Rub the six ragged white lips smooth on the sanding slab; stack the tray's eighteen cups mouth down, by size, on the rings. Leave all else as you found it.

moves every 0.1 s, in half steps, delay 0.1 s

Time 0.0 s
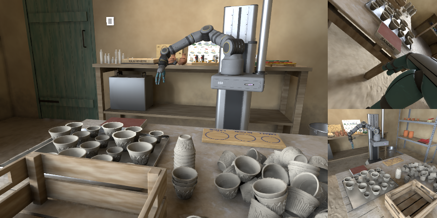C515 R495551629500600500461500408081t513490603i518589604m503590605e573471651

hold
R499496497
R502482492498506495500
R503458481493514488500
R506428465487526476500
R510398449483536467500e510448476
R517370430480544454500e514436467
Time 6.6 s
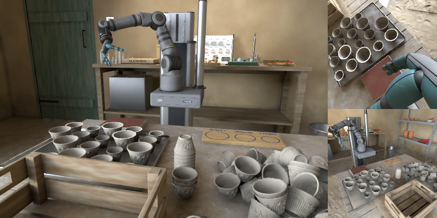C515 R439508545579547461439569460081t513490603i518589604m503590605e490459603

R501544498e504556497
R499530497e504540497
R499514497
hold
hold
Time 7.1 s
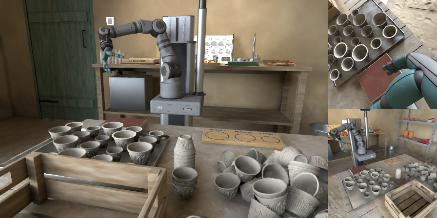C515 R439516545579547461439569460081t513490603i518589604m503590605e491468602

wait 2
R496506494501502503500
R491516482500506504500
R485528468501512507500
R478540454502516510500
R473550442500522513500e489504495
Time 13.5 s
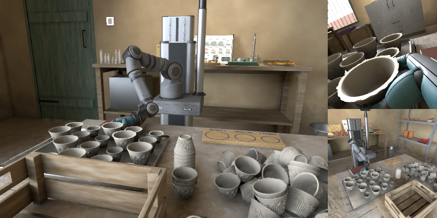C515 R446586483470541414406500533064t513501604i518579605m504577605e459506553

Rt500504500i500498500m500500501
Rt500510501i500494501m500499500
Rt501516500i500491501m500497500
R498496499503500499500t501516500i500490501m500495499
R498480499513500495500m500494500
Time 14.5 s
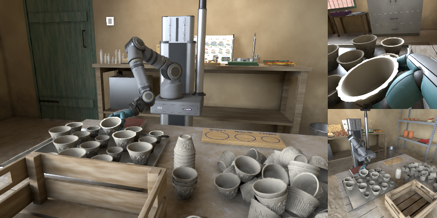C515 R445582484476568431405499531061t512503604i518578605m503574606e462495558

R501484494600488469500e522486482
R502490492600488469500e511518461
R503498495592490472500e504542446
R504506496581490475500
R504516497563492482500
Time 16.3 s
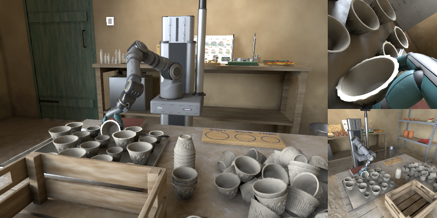C515 R446584485502599512402500521063t513502604i518579605m503575605e468501546

R501498503479500505500t500498500i500502500m500503500
R499498506457500510500t500498500i500503500m500503500
R500500509429500516500t500492500i500506500m500510500
R501502512410500520500e492440570
R502506514400500522500e490458562
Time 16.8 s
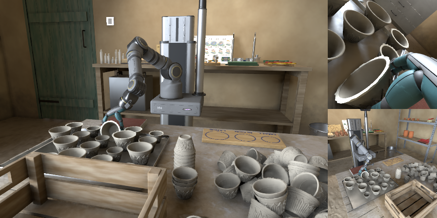C515 R445584485496599487402498521076t512495604i518586605m503582606e467495551

R505510513399498519500e479488548
R506512510407498517500
R508512506420498512500
R508506502445498508500
hold
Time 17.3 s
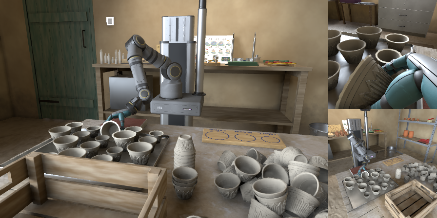C515 R445585486484571431402499521081t512493604i518587605m503586606e463493560

hold
R498500499496500500500
R498500499
hold
hold
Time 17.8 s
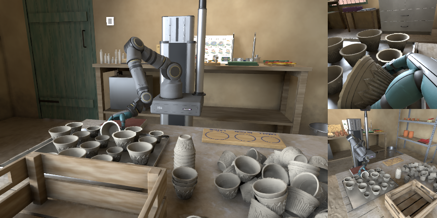C515 R446585485484564425402500521081t512493604i518587605m503586606e461495561

Rt500506500i500496500m500496500
hold
Rt500505500i500496500m500496500
Rt500504500i500496500m500496500
Rt500505500i500495500m500496500
Rt500505500m500496500
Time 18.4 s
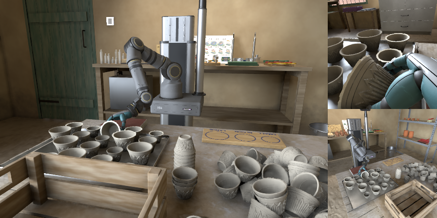C515 R446585485484564425402500521068t513500604i518580605m503581605e461495561

Rt501500500i500501500m500495500
Rt500499500m500495500
Rm500495500
Rt500502500i500499500m500500499
Rt500509501i500495501m500500499
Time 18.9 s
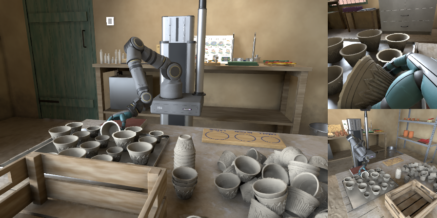C515 R446585485484564425402500521066t513499604i518580605m503575606e461495561

Rt501515501i500492501m500498500
Rt501516500i500491501m500495500
Rt501514500
R501482503504498500500i499490501
R502452505512496499500
R505428516529488496500
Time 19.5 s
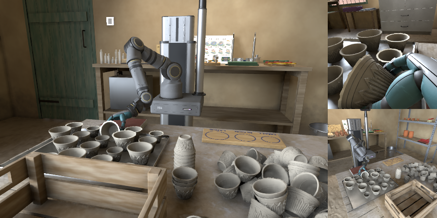C515 R446585485484565425402500521062t513503605i518579606m503576605e461495561

R513420529555478493500e582390551
R518430540578470492500e595394547
R525448544591462491500e587420532
R530466544597460497500e562452515
R532478545600458500500e533480496
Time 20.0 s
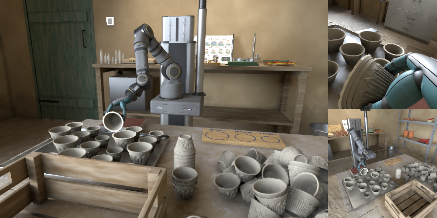C515 R448572492495588453400498507062t513503605i517579606m503576605e475477569

R533486545602458506500e512500481
R534490548602458510500
R535494551602458519500
R535496551601458525500
R535500551598458533500t499513500
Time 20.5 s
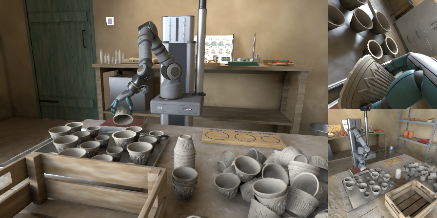C515 R454570503494598518403498476062t513503605i517579606m503576605e479475566

R535510551594460535500
R532526547584464537500
R527546540568470534500
R520554528548478526500
R512552517528486516500
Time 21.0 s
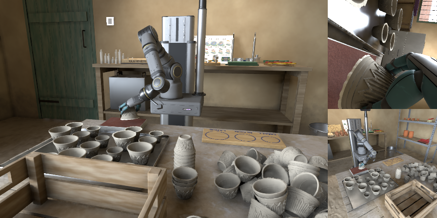C515 R460572515462566565413500451062t512503605i517579606m503576605e480483551

R505538509
R501522503
hold
R500504500
hold
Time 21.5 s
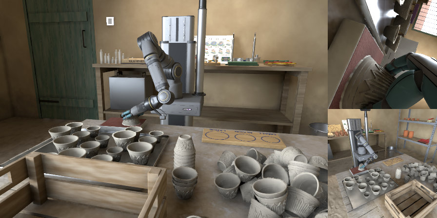C515 R461579517454554570416500445062t511503605i517579606m503576605e480490543

hold
R488502519t503513500i501491500e488496512
R473504536
R446504547
R422504542
R408504524
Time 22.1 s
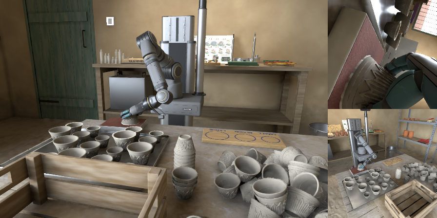C515 R458579521453554570416499445062t511502605i517578605m503575605e478489546

R407504503
R429504481
R458502464i500494501m500498500
R500502451
R537502447e505524471
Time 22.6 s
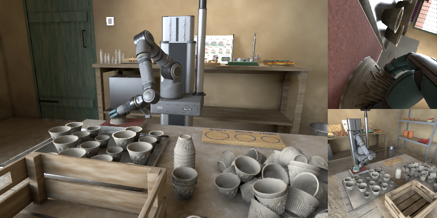C515 R443579521454554571416500446062t511501604i517577605m503574605e475488549

R572502458t504516500
R590504475
R589504501t505513500i501491501m501495500
R572504522
R539504539
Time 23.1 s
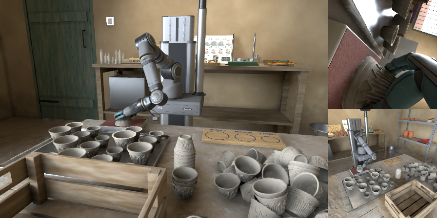C515 R455579515454554570416499445062t511504605i517580605m503577605e478491544

R502504550
R460504549
R427504544
R409504526e472494535
R408504506
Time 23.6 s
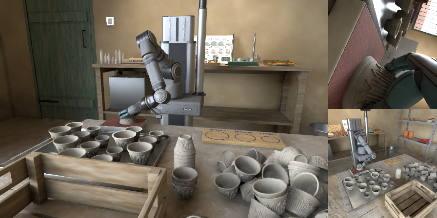C515 R455579522453554570417499445062t512503604i517579606m503576605e478488547

R429504481
R458504464
R500504451i500494500m500498500
R536504449
R571504459
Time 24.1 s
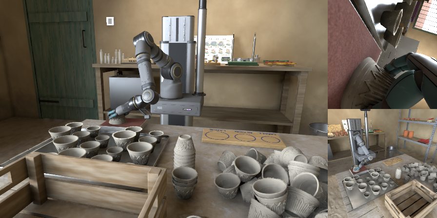C515 R443579519454554571416500446063t511501604i517577606m503574605e475489549

R590504475
R589504500t505513500i501491501m500495500e520506478
R576504517
R549504522
hold
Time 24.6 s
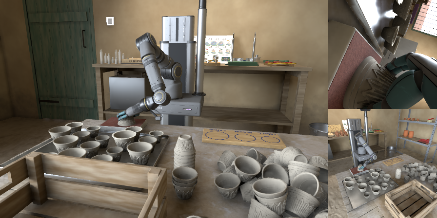C515 R458579515453554570416499445062t511504604i517581605m502577605e479491543

hold
hold
hold
R521486490500494500500
R543472477500486500500
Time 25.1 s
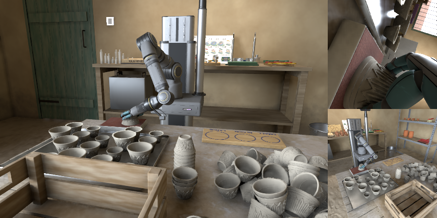C515 R461579517454554570416499445062t511504604i517581605m502578606e479491543

R581466453500470500500
R611468434500458500500
R636480418500448500500t499512500i500490501e557508461
R648490412500442500500e563520453
R655498416500440500500t497512500e566526452
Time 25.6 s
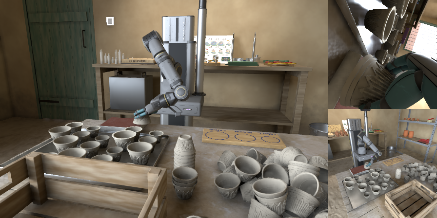C515 R476574507440554559429499429062t516504605i518580605m503576606e487489540

R659502422500438500500e573526456
R662502433500438500500e575526461
R666502444500438500500
R670502459500436500500
R672502471500436500500
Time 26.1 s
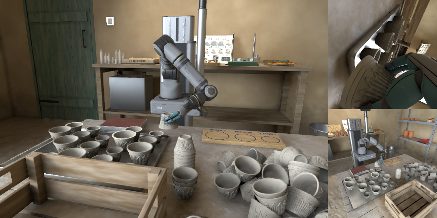C515 R511574490420553526468499405062t514503605i518579606m503576606e501494531

R673502483500436500500e582520487
R673504492500438500500e579522490
R665506499500440500500e577524493
R655512503501444498500t498513500m501495500e572524498
R626518502501454498500e561524499
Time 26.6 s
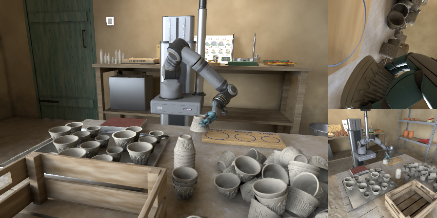C515 R545575486416553490511500401062t514503605i518579606m503576606e518499528

R595524502501464498500
R555518501500478500500
R527510500
hold
hold
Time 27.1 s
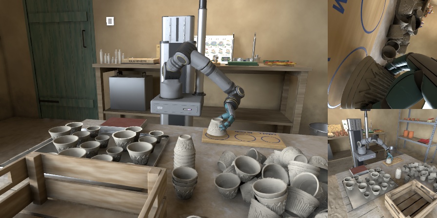C515 R561578486419553474530500405062t512503605i518579606m504576606e527503528

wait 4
R497498501
hold
hold
R498498499
Rt501513500
hold
R498500499
R498512499498500499500
R500524500
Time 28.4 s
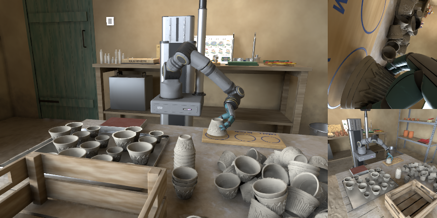C515 R561578486419553474531500405062t513503605i518579606m504575606e527503528

R500524500
hold
hold
hold
Rt500510500i499493500m500497499
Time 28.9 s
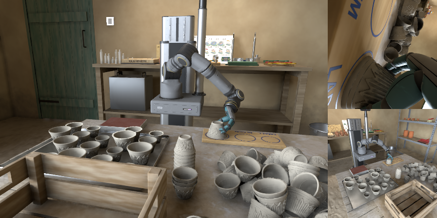C515 R561582486419553474531499405062t512502605i518579605m503576606e529505528

Rt500503500i500498500m500499500
Rt500499500i500501500m500501500
R497496501501502498500t500499500i500501500m500501500
R498476504502508492500t500499500i500502500m500502500
R493456505503520484500t500498500i500502500m500503500
R471444504504538469500t500494500i500505500m500507500
R446448500505558453500i500503500e425464503
R419460498502572441500i500501500e403468503
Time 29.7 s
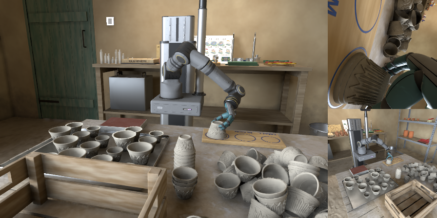C515 R560577487422559482522499402071t512498604i518583605m503580606e526501528

R403474497499578435500
R394484497491580433500
R389492499484582434500
R388496501476582437500
R386498502469582440500e385474548
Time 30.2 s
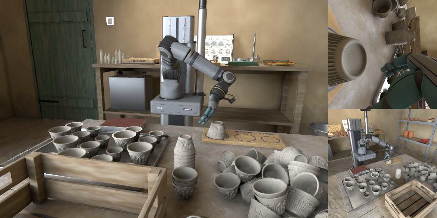C515 R545573487449585511475498403077t512495604i518584605m503584606e504495531

R386500504462582446500e392476556
R387500507456582449500e402478563
R389502508451582456500e418478567
R391502509446582460500e431480567
R393504510443582467500e447482558
